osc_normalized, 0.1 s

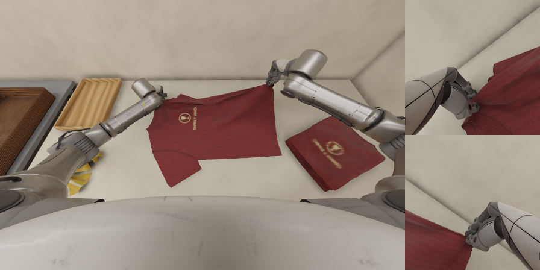R 683 -322 199, 17 0 -99, 99 0 17, 0, tips 17 40 135, 25 53 135, 8 52 136, -11 51 132. L 725 244 17, 2 0 -100, -100 0 -2, 1, tips 16 -36 134, 24 -53 135, 7 -53 137, -11 -51 132. Base. Head 0 60. Camera 121 -1 675, 49 0 -87, 0 -100 0

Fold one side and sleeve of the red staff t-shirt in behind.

[0.000, 0.000, 0.000, 0.000, 0.000, 0.000, 1.00, 0.000, 0.000, 0.000, 0.000, 0.000, 0.000, 0.000, 0.000, 0.000, 0.000, 0.000, 0.000, 0.000, 0.000, 0.000, 0.000, 0.000, 0.000, 1.00, 0.000, 0.000, 0.000, 0.000, 0.000, 0.000, 0.000, 0.000, 0.000, 0.000, 0.000, 0.000, 0.000, 0.000, 0.000, 0.000, 0.000]
